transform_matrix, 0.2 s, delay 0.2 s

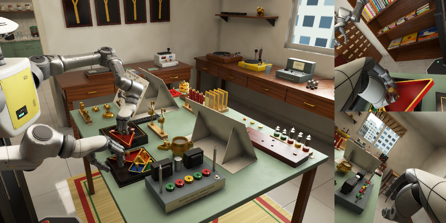R 578 -347 309, 38 18 -91, 82 38 42, 27, tips 15 29 134, 25 72 136, 6 72 135, -11 73 131. L 517 122 166, -4 -6 -100, 30 95 -7, 8, tips 16 -37 135, 25 -60 136, 6 -61 135, -11 -55 132. Base. Camera 770 -999 784, -2 91 -41, 100 1 -2
right matrix: -0.425 0.822 0.380 0.578 0.905 0.384 0.182 -0.347 0.003 0.421 -0.907 0.309; gripper: 0.027; thumb: 0.015 0.029 0.134; index: 0.025 0.072 0.136; middle: 0.006 0.072 0.135; ring: -0.011 0.073 0.131
left matrix: -0.954 0.297 -0.044 0.517 0.299 0.952 -0.060 0.122 0.024 -0.070 -0.997 0.166; gripper: 0.008; thumb: 0.016 -0.037 0.135; index: 0.025 -0.060 0.136; middle: 0.006 -0.061 0.135; ring: -0.011 -0.055 0.132
base: 0.000 0.000 0.000

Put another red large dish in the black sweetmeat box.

right matrix: -0.426 0.821 0.381 0.578 0.905 0.385 0.181 -0.346 0.002 0.422 -0.907 0.309
left matrix: -0.877 0.476 -0.059 0.512 0.479 0.876 -0.054 0.037 0.025 -0.076 -0.997 0.116; gripper: 0.000; thumb: 0.016 -0.043 0.133; index: 0.024 -0.055 0.134; middle: 0.006 -0.061 0.136
